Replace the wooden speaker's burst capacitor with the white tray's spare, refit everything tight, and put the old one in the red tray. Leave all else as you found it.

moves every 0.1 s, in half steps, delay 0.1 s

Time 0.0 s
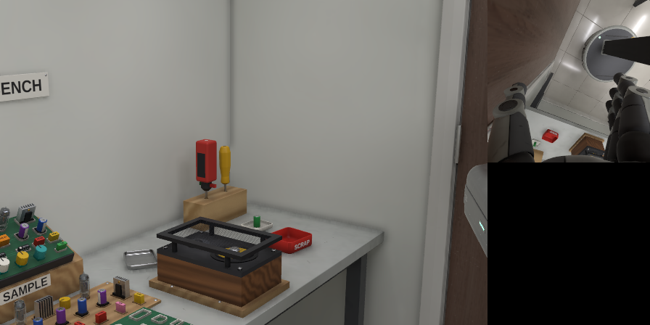C513 R644572562500600500481500402153t500408676i530590678m500590678r470590678e612438494

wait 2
R496500499500498500500
R491498496498494500500
R484498494497490503500
R478498493497486503500e488498501
R471498490495482503500e482498500
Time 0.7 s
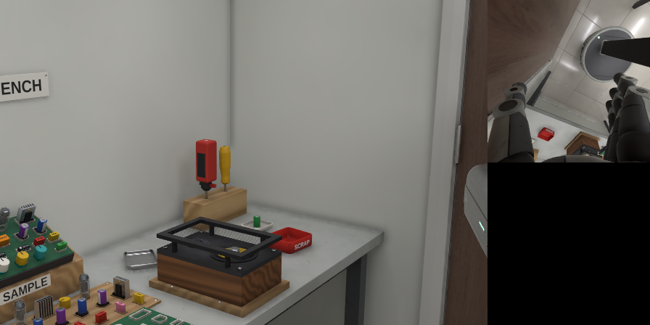C513 R642572561499600498487498401153t500408676i530590678m500590678r470590678e612438494

R464496488493478506500e483498498
R459494485494474508500e483498496
R455494482494472508500e481496496
R450492479492468508500e478496495
R445490478492464510500e476496495
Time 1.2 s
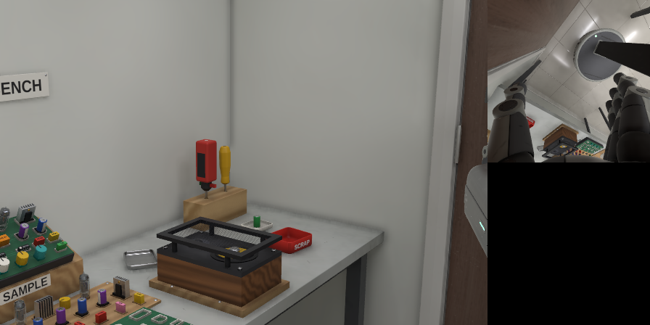C513 R629570556494599491514492401153t500408676i530590678m500590678r470590678e606437493

R441490477493462512500e476496493
R438490474493462514500e476496493
R435488470492460516500e475498492
R432484467492458518500e475496490
R430482465493456520500e474496488
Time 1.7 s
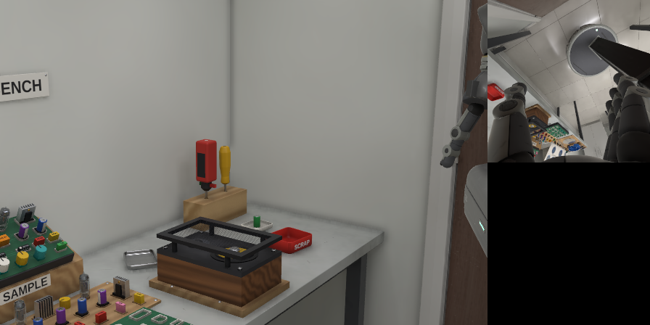C513 R612567548486597481552490415153t500408676i530590678m500590678r470590678e599436490

R430482463495454522500e474496488
R429482461495454522500e474496486
R431480461495456524500e476496485
R431476461496456526500e478498485
R433476459496456528500e480498484
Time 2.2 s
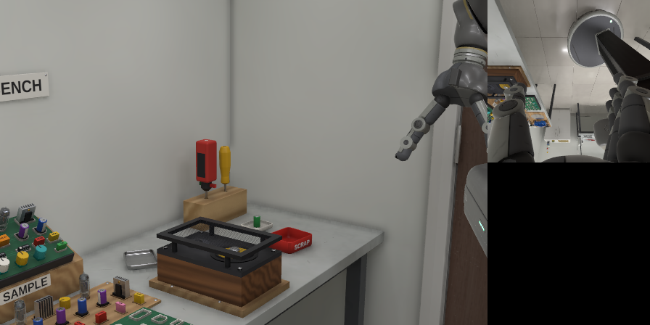C513 R592561538477592469584503445153t500408676i530590678m500590678r470590678e592434485

R434476458496456528500e482496486
R436476458498458527500e484496485
R439474459499460529500e484496483
R443474458499464529500e486498485
R445474460499466529500e488498486
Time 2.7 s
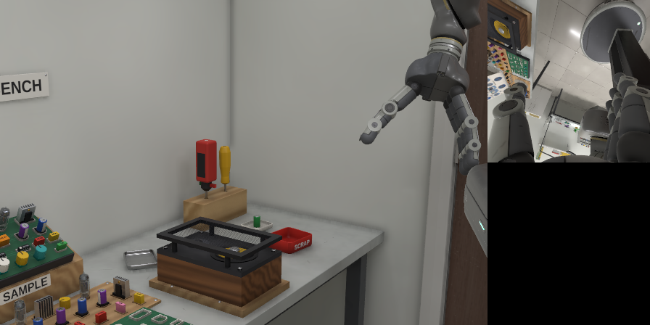C513 R574554526468585457595526481153t500408676i530590678m500590678r470590678e588433479

R450476463501468529500e488498486
R455476466500470527500e489500488
R459476467500472525500e491500490
R462478468500476525500e493498489
R466480471501478522500e494498491
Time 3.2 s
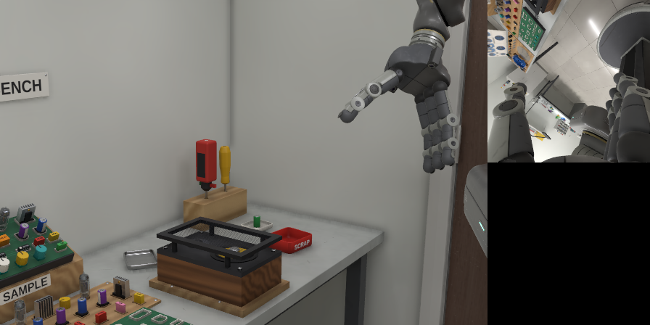C513 R563548517462577449588547506153t500408676i530590678m500590678r470590678e586432476

R472482476500482518500e494500491
R476486479500484516500e494500493
R481488482499488515500e497500495
R487490487501492512500e497498497
R490492492500494508500
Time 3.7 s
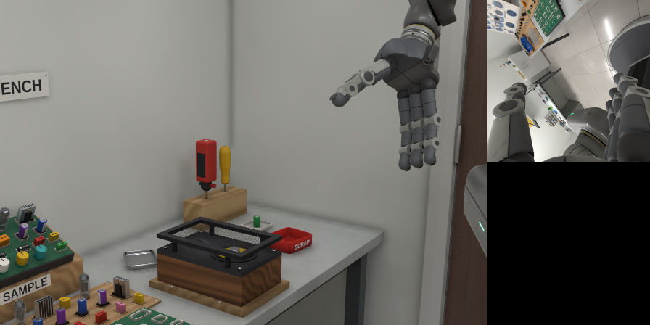C513 R556543510458571444577561520153t500408676i530590678m500590678r470590678e585432473

R495496495499496504500
hold
R500500498500500500500
hold
hold
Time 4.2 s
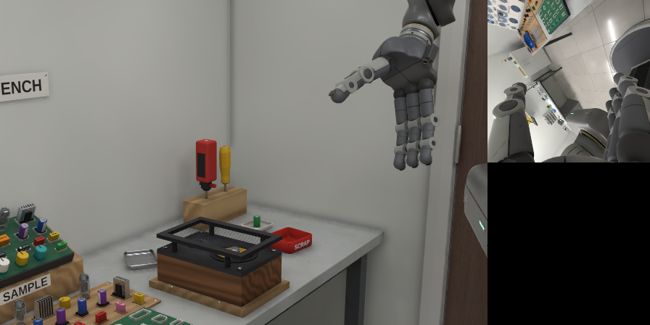C513 R555543510458570443575563521153t500408676i530590678m500590678r470590678e585431473

hold
R500500500500498500500
R498500499502494501500
R496500499505490503500
R493498498508484506500
R488498495510478508500
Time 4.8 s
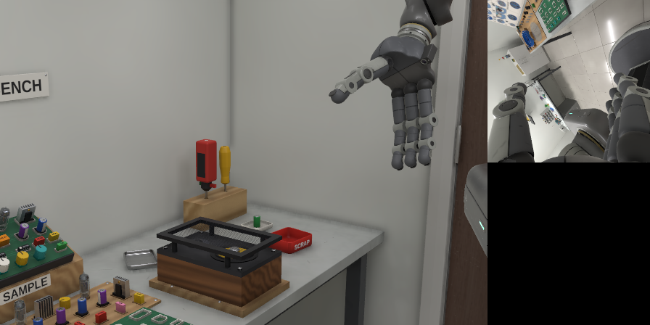C513 R554543509460571442573563527153t500408676i530590678m500590678r470590678e585431473

R484498494511472510500
R482498494513466511500
R482498492516462515500
R479498491516456517500
R475496490517450519500
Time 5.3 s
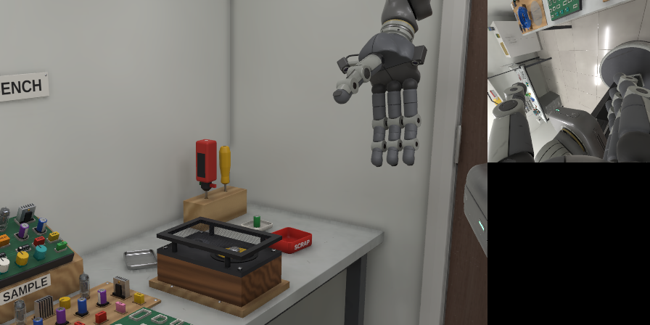C513 R550542507470574440552565555153t500408676i530590678m500590678r470590678e584431471

R471496489517446521500
R468494487518442522500
R468492485518438524500
R463492484519434526500
R461492485519430526500
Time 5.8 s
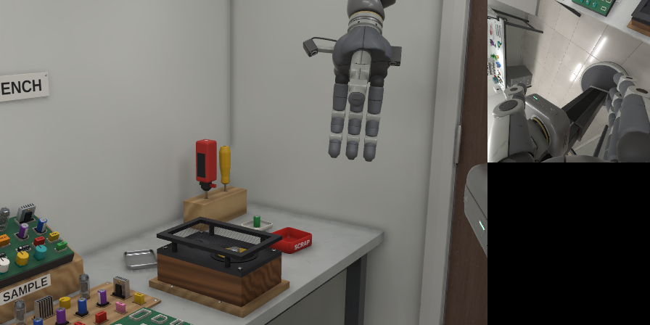C513 R542541504487580442499559581153t500408676i530590678m500590678r470590678e584431468

R459490483517428529500e504500493
R456488480515424529500e506498492
R454484480515422529500
R451482477515422529500
R450482473513420528500
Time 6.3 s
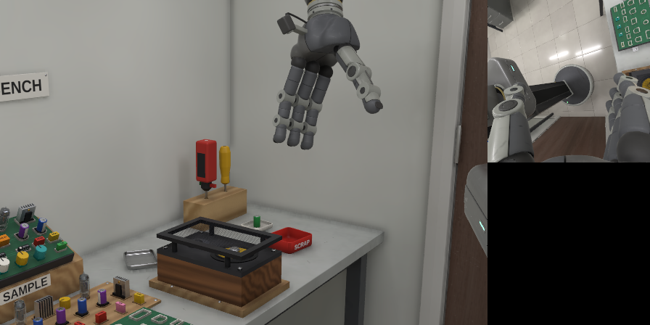C513 R530538499503588452430536562153t500408676i530590678m500590678r470590678e584430465

R450480471513418528500
R447480469512418526500
R447478467510420526500
R448476463510422524500
R450474463509422522500
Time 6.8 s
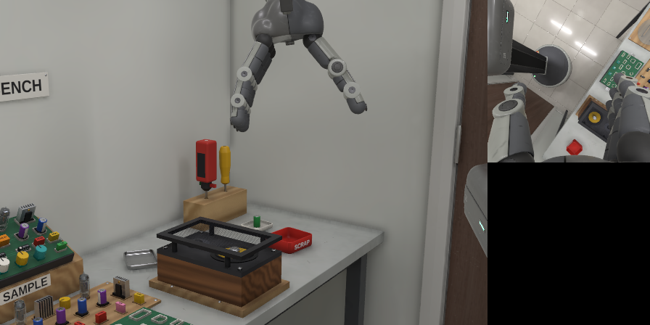C513 R516532491511594469401510494153t500408676i530590678m500590678r470590678e584430461

R451474460509424520500
R453472458509428519500
R457472457509430519500
R459472458508434517500
R463474457508438515500
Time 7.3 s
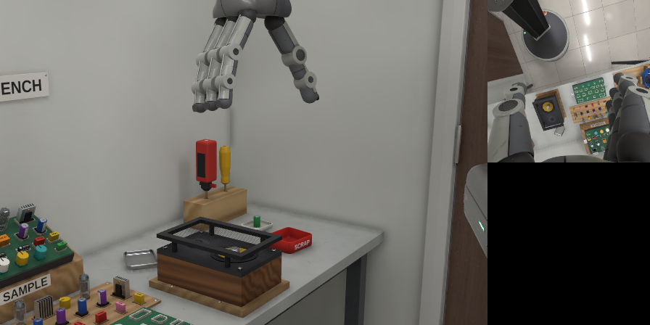C513 R503525480510598485428497431153t500408676i530590678m500590678r470590678e585429457

R465476459509444512500
R470478460509450510500
R473478465507454511500
R478480468504460509500
R481482474504466507500
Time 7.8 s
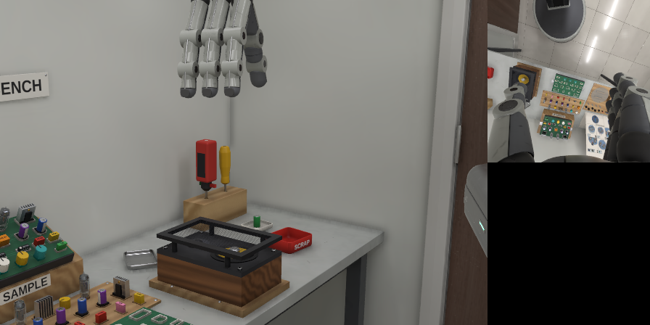C513 R494518470504600496471497404153t500408676i530590678m500590678r470590678e587429455

R484486477505472505500
R487488480503478503500
R492492485503484503500
R496496493
R500498498500498502500
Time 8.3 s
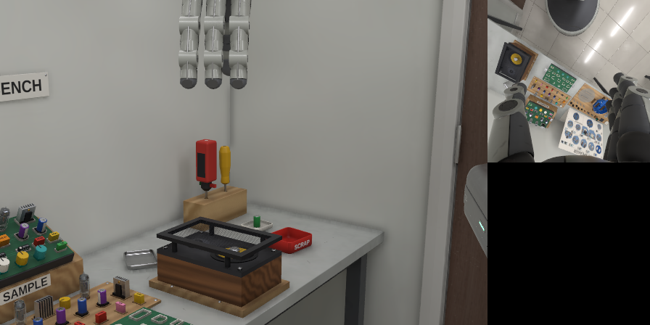C513 R491515464500600500493500400153t500408676i530590678m500590678r470590678e587429454

hold
hold
hold
B503500492
B509500477
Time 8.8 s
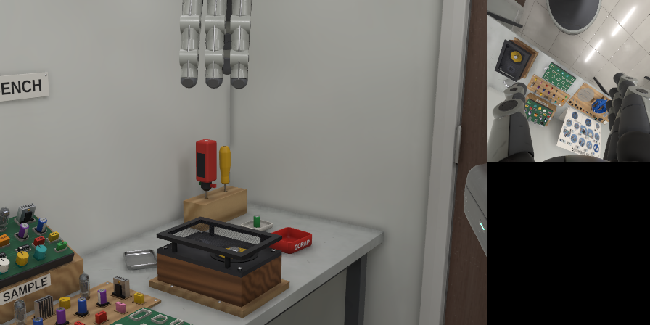C513 R491515465500600500493500400153t500408676i530590678m500590678r470590678e587429454

B515499460
R497502505 B520499447
R499502504 B523499439
R500500502 B524499435
R500500502 B524498434
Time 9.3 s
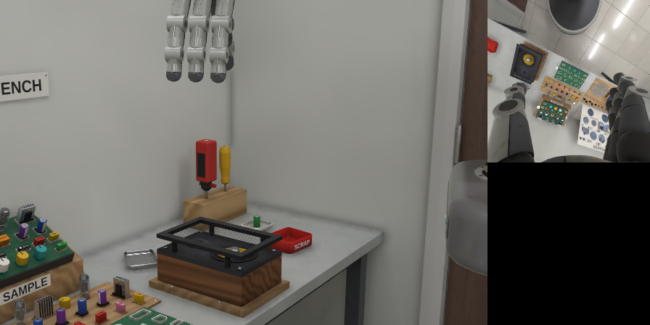C513 R486515490500600500475500403153t500408676i530590678m500590678r470590678e578429463

B523499439
B519499451
B514499464
R501498496 B507500480
B506500489
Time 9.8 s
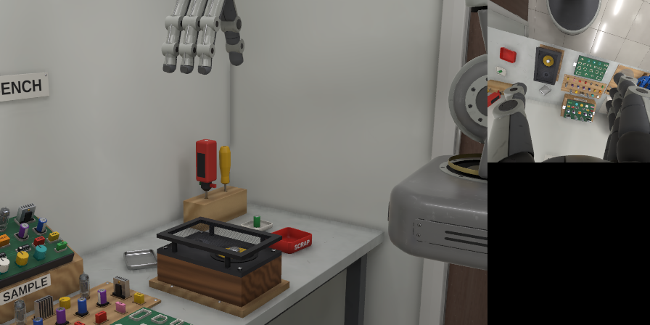C513 R486515517500600500457500410153t500408676i530590678m500590678r470590678e573429472

R501498496 B514500481
B527499464
B536498452
R498504509 B538498450
R502500501 B533499458
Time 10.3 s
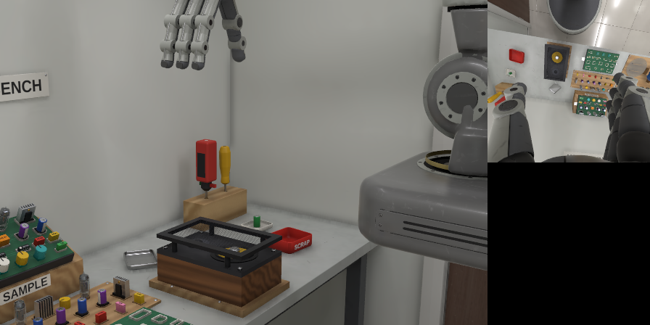C513 R484515537500600500447500415153t500408676i530590678m500590678r470590678e563429483

B521499473
R501498496500500500500
R502498493
hold
hold
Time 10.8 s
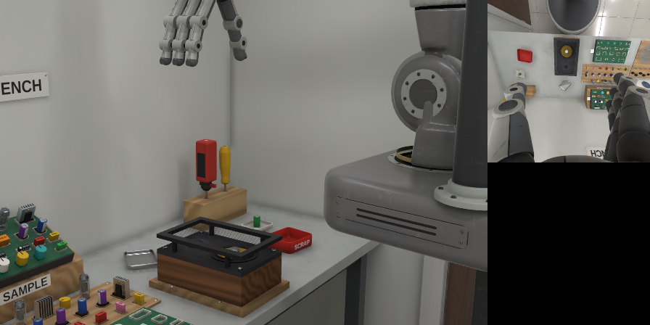C513 R484515548500600500441500419153t500408676i530590678m500590678r470590678e560429488

hold
hold
hold
R500502500
R500508500e500506500
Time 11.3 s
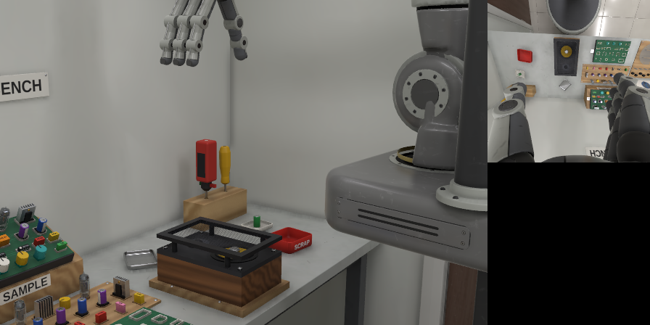C513 R484515548500600500441500419153t500408676i530590678m500590678r470590678e560429488

R500514500e500516500
R500522500e500526500
R500530500e500532500
R500540500e500538500
R500546500e500542500
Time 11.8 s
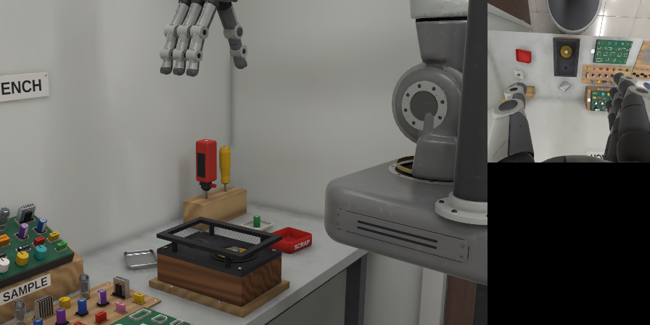C513 R484521548500600500441500419153t500408676i530590678m500590678r470590678e560436488

R500552500e498544500
R500550500e498542500
R500544500e500540500
R500538502e502540500
R500540500e500540500
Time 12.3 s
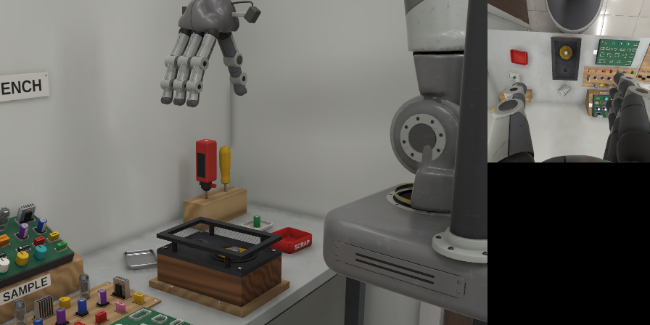C513 R484535548500600500441500419153t500408676i530590678m500590678r470590678e560448488

R500538500e500540500
R500536500e502540500
R500538500e500540500
R500540500e500540500
R500542500e500540500
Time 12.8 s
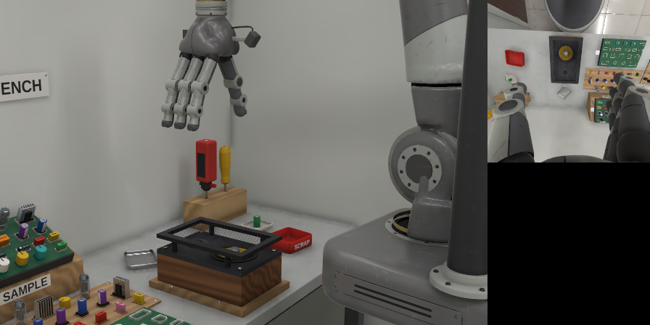C513 R484546548500600500441500419153t500408676i530590678m500590678r470590678e560459488

R500540500e500540500
R500538500e500540500
R500536500e500540500
R500540500e500540500
R500540500e500540500
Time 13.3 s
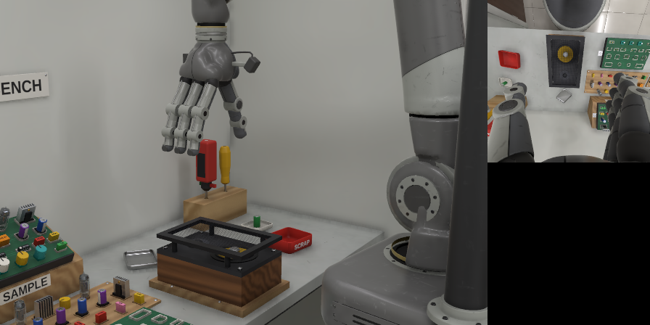C513 R483557548500600500441500419153t500408676i530590678m500590678r470590678e560470488

R502540500e500540500
R500540500e500540500
R500540500e500540500
R500540500e500540500
R500536500e500540500
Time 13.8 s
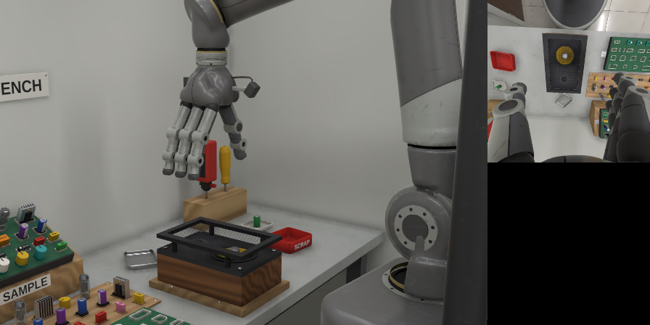C513 R483568548500600500441500419153t500408676i530590678m500590678r470590678e560481488

R500536500e500540500
R500540500e500540500
R500540500e500540500
R500540500e500540500
R500536500e500540500
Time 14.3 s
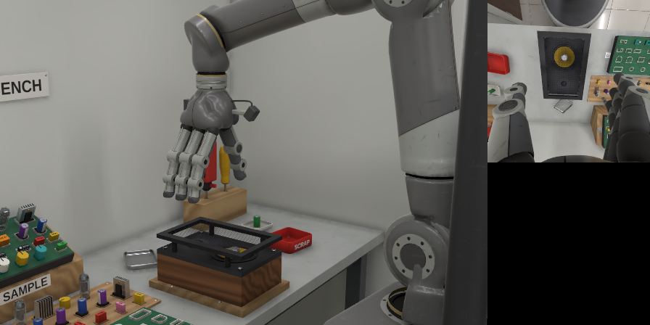C513 R483579548500600500441500419153t500408676i530590678m500590678r470590678e560492488

R502530500e501540498
R502520501e501532498
R500512500e500516500
hold
hold
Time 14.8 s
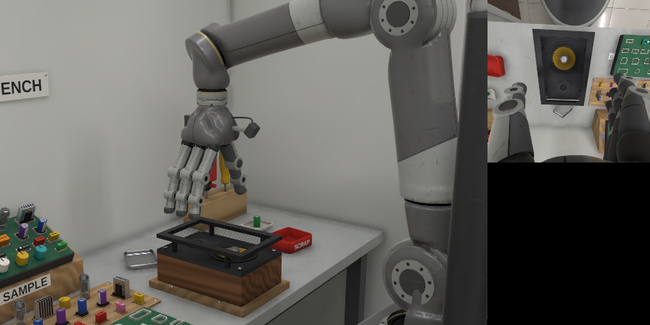C513 R484584548500600500441500419153t500408676i530590678m500590678r470590678e560498488

hold
hold
R505518503
R508538506
R513558511
R515572511
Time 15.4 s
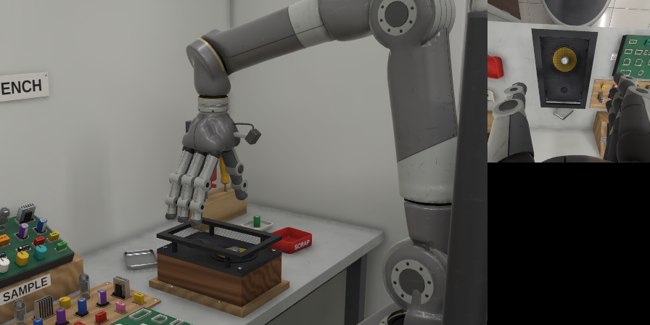C513 R485590549500600500441500419153t500408676i530590678m500590678r470590678e559498489

R510570508
R505558503
R502540501
R502524500
R500512500
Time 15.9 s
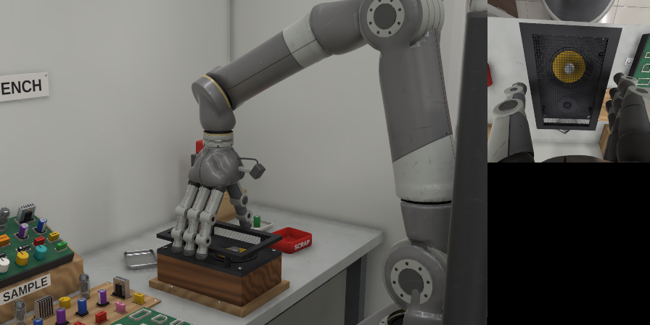C513 R487606551500600500441500419153t500408676i530590678m500590678r470590678e557499492

hold
hold
hold
Rt500504500i500496500m500496500r500496500
Rt500512500i500488500m500488500r500488500
hold
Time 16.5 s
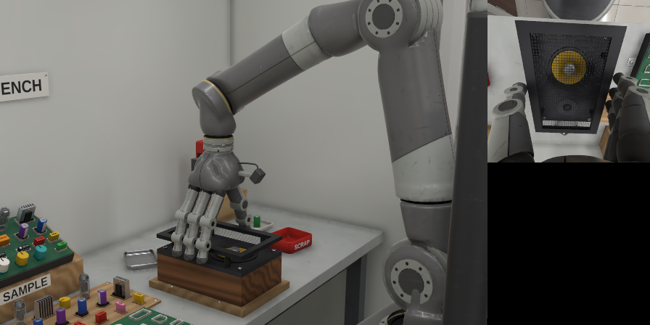C513 R487607551500600500441500419150t500412677i530585679m500585679r470585679e556499492

Rt500510499i500490499m500489499r500489499
Rt500504499i500497499m500497499r500497499
Rt500496500i500501500m500501500r500501500
Rt500513504i500493502m500493502r500493502
Rt500533505i500483503m500482503r500482503
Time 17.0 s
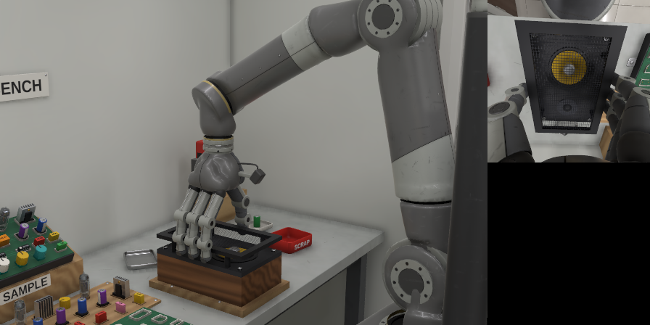C513 R487607551500600500441500419138t500417676i530578678m500578678r470578678e556499492

Rt500548503i500474503m500474503r500474503
hold
R500500500500498500500t500548500i500473502m500473502r500472502
R500498500500494500500
R500498500498490500500
R500496500498486500500
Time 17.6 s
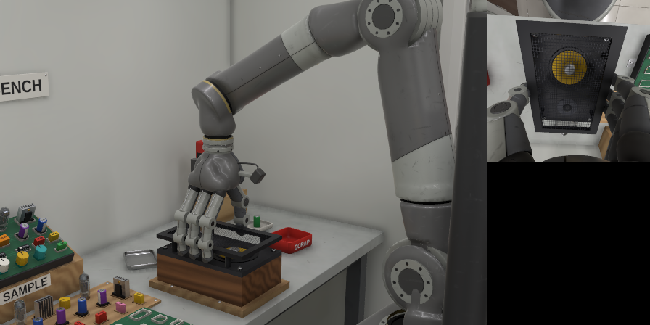C513 R487607551500600500443500418132t500420676i530576678m500575678r470575678e556499492

R500492500500482500500
R500490500500478500500
R502488500500478500500
R502486500
R502482500
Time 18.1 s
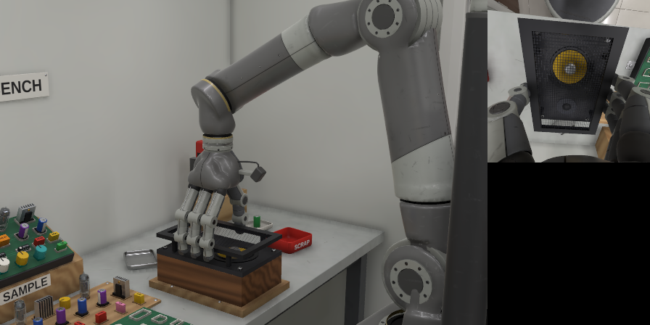C513 R486606551500600500445500416132t500420676i530576678m500575678r470575678e557499492

R502482500500484500500
R502486500500488500500
R500494500498502500500
R500498500498514500500t500547501r500475502
R500498500500512500500
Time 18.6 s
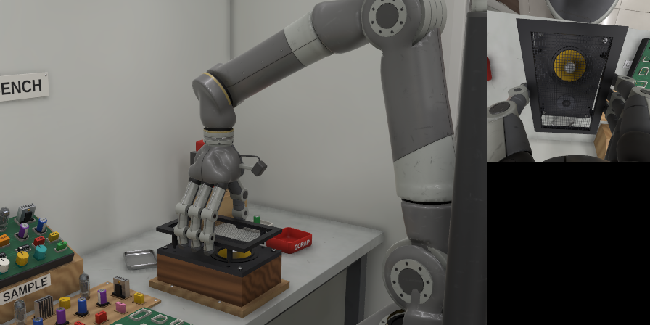C513 R487603551500600500443500418132t500420676i530576678m500575678r470575678e558499491

hold
hold
hold
R502478500
R499458502
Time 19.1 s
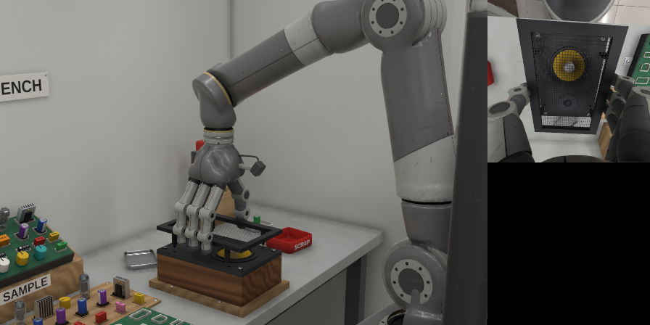C513 R487601551500600500442500419132t500420676i530576678m500575678r470575678e558499490

R490458517
R478474538500500498500t500546501i500474502m500475502
R463488562
R451494580
R447498589
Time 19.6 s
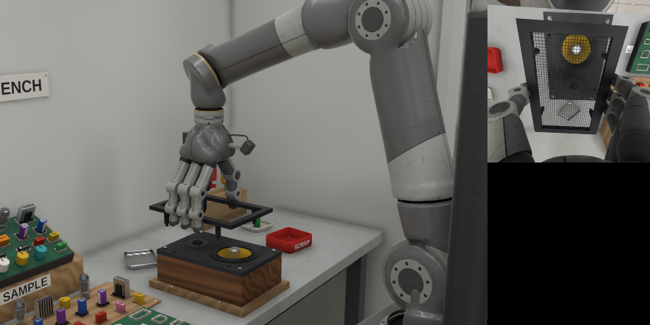C513 R481594561500600500442500419132t500420676i530575678m500575678r470575678e553500495

R446498591500498500500t500545502r500476502
R446496591
R444498592
R446500591502500501500t500544502i500476502m500476502r500477502
R447506589
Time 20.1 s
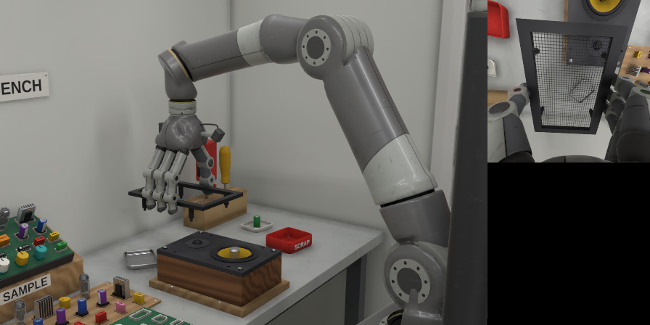C513 R464594589501600499442500418132t500420676i530575678m500575678r470575678e533515519

R450526582t500543502
R456550572
R471576550m500477502
R484594528
R494598510
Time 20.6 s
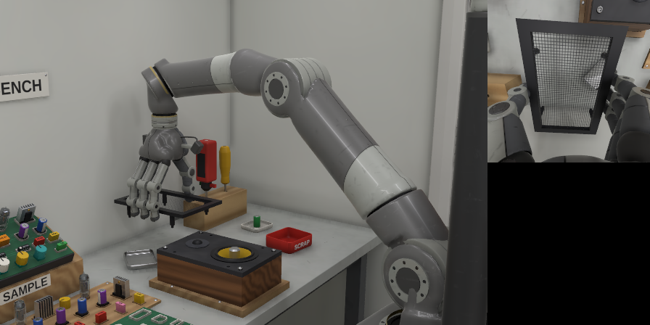C513 R454610605501600500442500418133t500420676i530575678m500575678r470575678e521532534

R498590500t500542503r500478503
R501566498
R500540498
R500518498
hold
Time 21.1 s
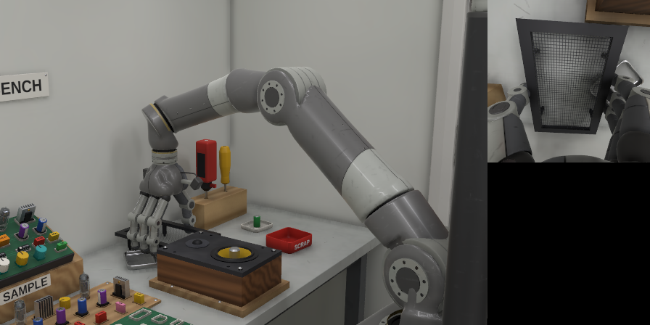C513 R454625605501600501442501418132t500420676i530575678m500575678r470575678e520534536

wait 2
Rt500522503i500488502m500488502r500488502
Rt500501500i500500501m500500501r500500501
Rt500498500i500501500m500501500r500501500
Rt500498500i500503500m500503500r500503500
Rt500497500i500503500m500503500r500503500
Rt500494500i500508500m500508500r500508500
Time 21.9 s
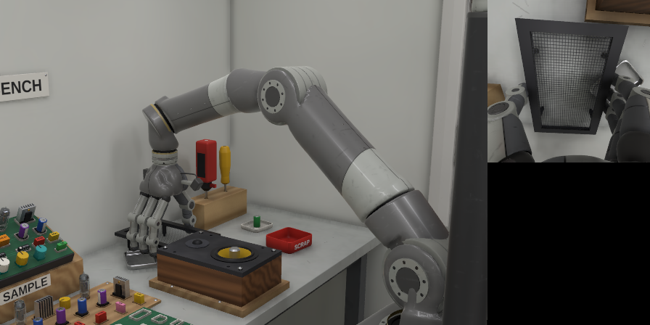C513 R454625605500600500442500418138t500416675i530578678m500577678r470577678e521534536

Rt500492500i500509500m500509500r500509500
Rt500495500r500507500
hold
Rt500501500
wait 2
R500492500
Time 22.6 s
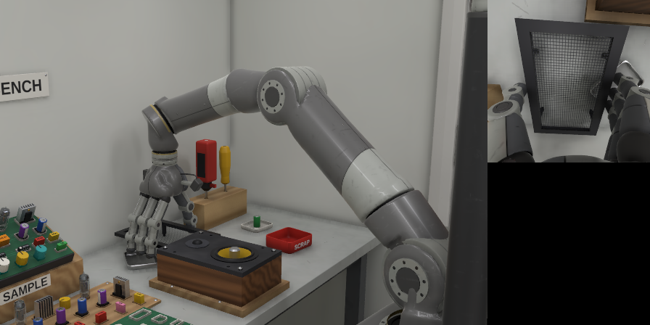C513 R454626605500600500442501418153t500410675i530588678m500588678r470588678e520534536

R500478500
R500468500
R500466500
R500474500t500500501
R500486500
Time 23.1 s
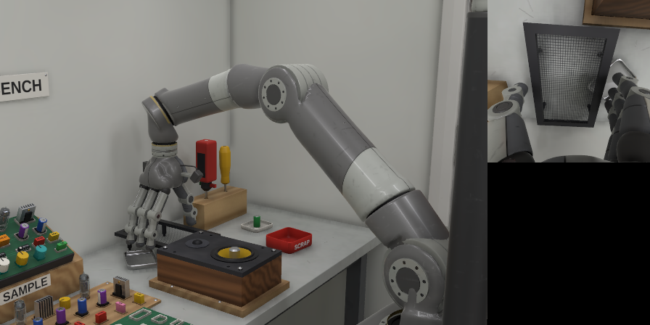C513 R454619605500600500442501418153t500410675i530588678m500588678r470588678e521532535

hold
hold
hold
R510490508503500503500t500508500i500491500m500491500r500491500
R525480519506500509500t500512500i500487500m500487500r500488500
